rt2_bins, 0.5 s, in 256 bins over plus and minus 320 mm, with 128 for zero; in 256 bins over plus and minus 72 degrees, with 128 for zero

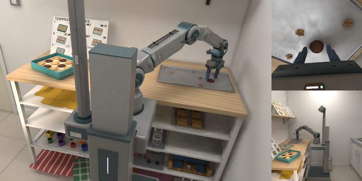R 597 -437 31, 0 0 -100, 59 -81 0, 60. Base. Camera -745 -189 630, 85 16 -50, 22 -97 6

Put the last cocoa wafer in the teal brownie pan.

0 128 128 123 128 128 128 117 128 128 128
